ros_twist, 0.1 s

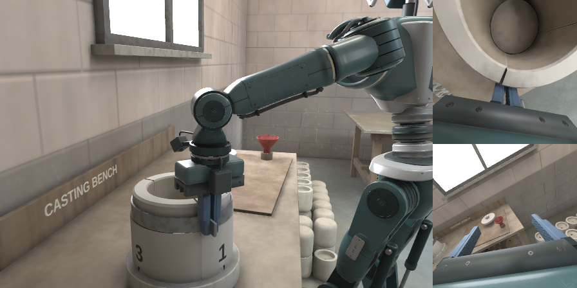R 278 -389 385, 82 52 -22, 48 -85 -21, 110. L -7 738 152, 2 0 -100, -14 -99 0, 6. Base. Camera -453 1074 434, 76 -60 -23, -62 -79 1

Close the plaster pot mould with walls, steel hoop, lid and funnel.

right_twist: {linear: {x: 0.000, y: 0.000, z: 0.000}, angular: {x: 0.00, y: 0.00, z: 0.00}}
right_gripper: {position: 0.110}
left_twist: {linear: {x: 0.000, y: 0.000, z: 0.000}, angular: {x: 0.00, y: 0.00, z: 0.00}}
left_gripper: {position: 0.000}
cmd_vel: {linear: {x: 0.000, y: 0.000}, angular: {z: 0.00}}
